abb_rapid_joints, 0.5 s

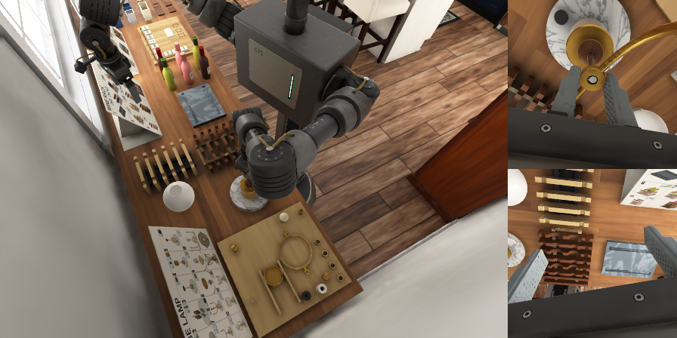R joints 140 40 -129 108 -75 33 149, 483 -345 418, 0 0 -100, 0 -100 0, 110. L joints 102 5 -111 135 -70 -8 135, 340 88 196, 5 0 -100, 99 14 5, 27. Torso joints 821. Base. Camera 678 430 1079, -36 -33 -87, -69 72 0
T_ROB_R: MoveAbsJ [139.5,40.3,-129.5,108.3,-75.3,32.7,149.4], vmax, fine, tool0;
T_ROB_R: g_MoveTo 110.0;
T_ROB_L: MoveAbsJ [101.6,5.3,-111.1,135.3,-69.6,-7.7,135.0], vmax, fine, tool0;
T_ROB_L: g_MoveTo 27.5;
Set_torso [821.3];
Set_base [0.0,0.0,0.0];

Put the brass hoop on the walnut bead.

T_ROB_L: MoveAbsJ [99.8,6.0,-111.9,134.1,-69.2,-8.8,133.0], vmax, fine, tool0;
T_ROB_L: g_MoveTo 0.0;
